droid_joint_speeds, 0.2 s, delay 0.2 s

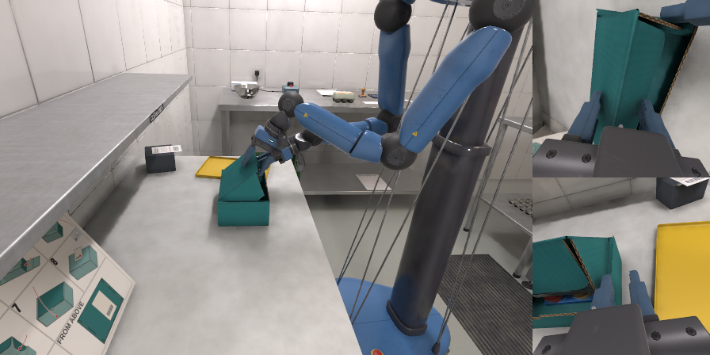R joints -9 -18 107 -16 -27 21, 519 -171 948, 90 2 -44, 0 -100 -5, 24. L joints -34 15 97 -14 -87 -63, 550 -41 993, 48 -4 -88, -87 7 -48, 53. Torso joints 777. Base. Camera 666 855 1387, -16 -89 -43, -99 16 3

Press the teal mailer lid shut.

[0.00, 0.00, 0.01, 0.00, 0.00, 0.00, 0.74, -0.05, -0.12, 0.06, -0.02, 0.04, 0.05, 0.36, 0.000, 0.000, 0.000, 0.00]
